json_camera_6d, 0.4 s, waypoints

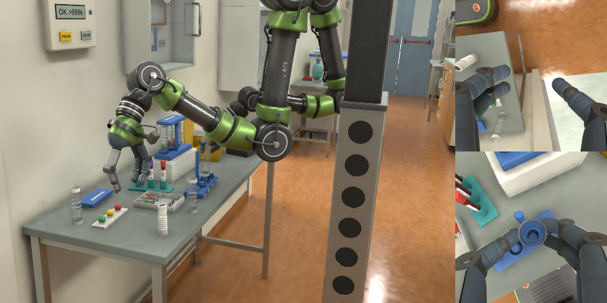R -71 -12 1599, -45 66 59, 67 -19 72, 24, tips 0 -20 145, 12 21 147, -12 21 147. L -228 68 1053, -2 96 28, -52 23 -82, 50, tips 0 35 146, 12 -33 146, -12 -33 146. Base. Camera 593, 3 -96 -28
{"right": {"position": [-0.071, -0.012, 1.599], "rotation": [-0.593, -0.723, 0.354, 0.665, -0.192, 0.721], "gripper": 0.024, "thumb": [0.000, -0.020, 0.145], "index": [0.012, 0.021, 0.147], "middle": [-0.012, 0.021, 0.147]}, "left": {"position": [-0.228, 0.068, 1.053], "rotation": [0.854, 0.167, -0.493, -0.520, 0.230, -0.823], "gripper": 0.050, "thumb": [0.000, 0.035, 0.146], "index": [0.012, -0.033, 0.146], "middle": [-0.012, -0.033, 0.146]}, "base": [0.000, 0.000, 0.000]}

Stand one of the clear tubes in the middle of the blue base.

{"right": {"position": [-0.075, -0.002, 1.600], "rotation": [-0.625, -0.684, 0.376, 0.665, -0.215, 0.715], "gripper": 0.009, "thumb": [0.000, -0.013, 0.143], "index": [0.012, 0.014, 0.145], "middle": [-0.012, 0.014, 0.145]}, "left": {"position": [-0.228, 0.068, 1.053], "rotation": [0.854, 0.167, -0.493, -0.520, 0.230, -0.823], "gripper": 0.050, "thumb": [0.000, 0.034, 0.145], "index": [0.012, -0.034, 0.146], "middle": [-0.012, -0.034, 0.146]}, "base": [0.000, 0.000, 0.000]}
